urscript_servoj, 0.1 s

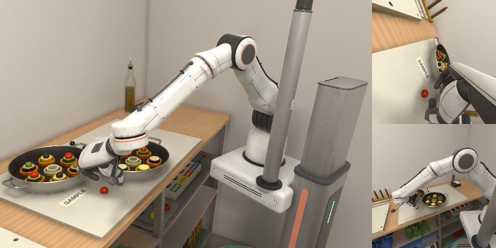R joints -85 39 85 -75 79 49, 282 587 48, 25 -44 -86, 87 50 1, 18, tips 24 39 155, 24 95 156, 9 62 105, -14 57 94, -31 56 85. Torso joints 530. Base. Camera -501 1053 599, 65 -68 -35, -70 -71 8
servoj([-1.4896, 0.6798, 1.4791, -1.3027, 1.3820, 0.8584])
rq_move(221)
set_thumb([0.024, 0.039, 0.155])
set_index([0.024, 0.095, 0.156])
set_middle([0.009, 0.062, 0.105])
set_ring([-0.014, 0.057, 0.094])
set_little([-0.031, 0.056, 0.085])
set_torso([0.530])
set_base([0.000, 0.000, 0.0000])

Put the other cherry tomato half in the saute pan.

servoj([-1.4861, 0.6732, 1.4923, -1.2961, 1.3619, 0.8707])
rq_move(222)
set_middle([0.009, 0.061, 0.105])
set_little([-0.030, 0.056, 0.085])
set_base([0.000, 0.000, 0.0001])
